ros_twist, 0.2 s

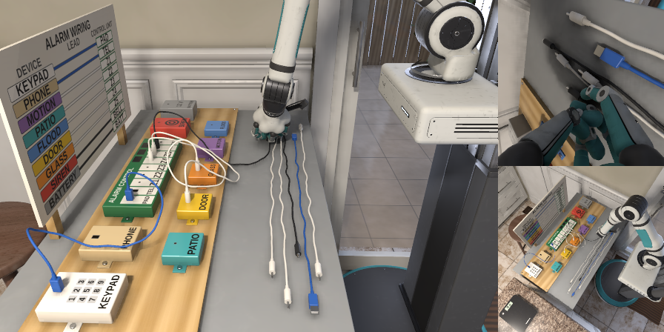R 453 -182 856, 8 -61 -79, 50 71 -50, 22, tips 0 32 88, 13 -6 147, -4 -9 126, -8 13 145, 17 4 104. Base. Camera 459 944 1377, 4 -87 -49, -100 -4 -1

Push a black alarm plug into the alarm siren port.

twist: {linear: {x: 0.000, y: 0.000, z: 0.000}, angular: {x: 0.00, y: 0.00, z: 0.00}}
gripper: {position: 0.026}
thumb: {thumb_x: 0.000, thumb_y: 0.000, thumb_z: 0.000}
index: {index_x: -0.008, index_y: -0.003, index_z: 0.000}
middle: {middle_x: 0.000, middle_y: 0.000, middle_z: 0.000}
ring: {ring_x: 0.010, ring_y: -0.051, ring_z: -0.013}
little: {little_x: 0.000, little_y: 0.000, little_z: 0.000}
cmd_vel: {linear: {x: 0.000, y: 0.000}, angular: {z: 0.00}}
